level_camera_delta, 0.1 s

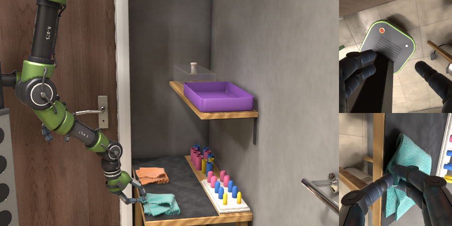R -106 706 1514, 67 68 29, 63 -73 27, 0, tips 0 -7 146, 12 5 147, -12 5 148. L -447 525 1688, 0 100 0, 98 0 -18, 56, tips 0 37 145, 12 -36 147, -12 -36 146. Base. Camera 1480, 0 24 97, 100 0 0

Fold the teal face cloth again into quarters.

R498499508500503500501t500517492i500487494m500486493 L500500500i500499500m500500500
